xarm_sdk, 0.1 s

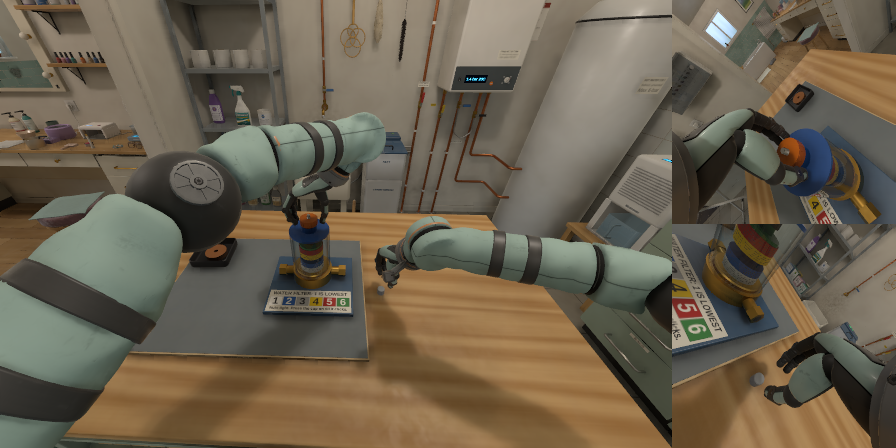R 562 -105 53, 0 0 -100, 94 34 0, 29, tips 13 18 104, 18 60 105, 3 61 105. L 599 72 192, 0 1 -100, -5 -100 -1, 45, tips 13 -11 105, 18 -68 106, 4 -68 105. Base. Head 1 28. Camera 151 1 498, 81 2 -58, 2 -100 0
right.set_servo_cartesian([561.8, -104.8, 52.7, 180.0, 0.0, 110.1])
right.set_gripper_position(310)
right.move_thumb(12.7, 18.5, 104.1)
right.move_index(17.6, 60.0, 104.8)
right.move_middle(3.2, 61.1, 105.0)
left.set_servo_cartesian([598.7, 71.8, 192.1, -179.6, -0.1, -2.6])
left.set_gripper_position(470)
left.move_thumb(13.1, -10.5, 104.8)
left.move_index(17.5, -67.8, 105.9)
left.move_middle(3.6, -67.6, 105.2)
base.move(0.0, 0.0, 0.0)
head.move(1.4, 28.4)

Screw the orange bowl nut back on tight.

right.set_servo_cartesian([561.9, -105.1, 52.6, 180.0, -0.1, 110.1])
right.set_gripper_position(314)
right.move_thumb(12.8, 18.2, 104.2)
right.move_index(17.6, 60.2, 104.9)
right.move_middle(3.1, 60.4, 104.7)
left.set_servo_cartesian([599.2, 71.4, 191.8, -179.5, -0.1, -2.7])
left.set_gripper_position(386)
left.move_thumb(13.1, -15.5, 104.8)
left.move_index(17.5, -62.8, 105.9)
left.move_middle(3.6, -62.6, 105.2)
base.move(0.0, -0.1, 0.0)
